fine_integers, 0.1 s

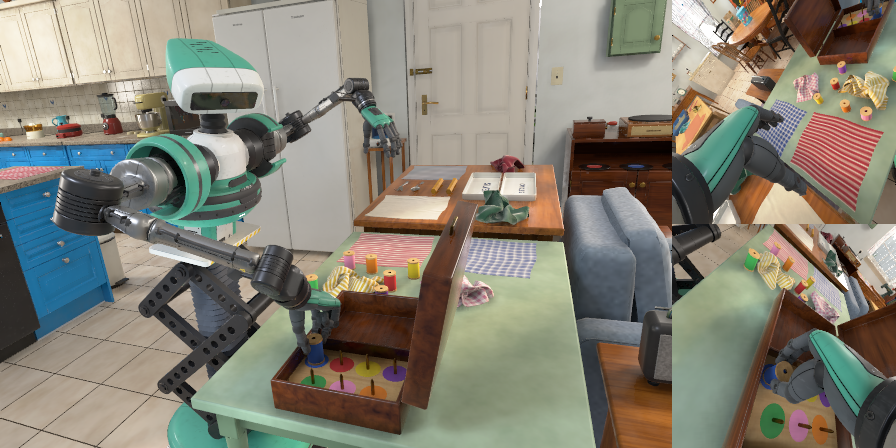R 458 -349 73, 0 0 -100, 18 98 0, 24, tips 16 25 124, 24 63 125, 6 65 125, -10 43 56, -22 42 51. L 399 336 304, 0 0 -100, -82 57 0, 96, tips 15 12 123, 21 -106 124, 4 -106 125, -13 -107 122, -28 -104 102. Base. Camera 815 -1042 564, -37 87 -32, 93 36 -9
45818,-34851,7266,2798,31258,-17,2365,1637,2493,12445,2371,6253,12529,623,6465,12481,-1019,4272,5559,-2186,4170,5104,39908,33583,30422,-14508,27842,-56,9600,1509,1199,12309,2108,-10569,12422,399,-10624,12529,-1253,-10687,12156,-2814,-10440,10220,0,0,0

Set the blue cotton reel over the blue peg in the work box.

45775,-34863,7220,2803,31261,-15,871,1638,3493,12244,2271,5653,12329,623,6165,12381,-1032,4299,5515,-2142,4144,5134,39919,33574,30427,-14507,27842,-55,9600,1509,1198,12309,2108,-10569,12422,399,-10624,12529,-1253,-10687,12156,-2814,-10440,10220,-23,-17,-2
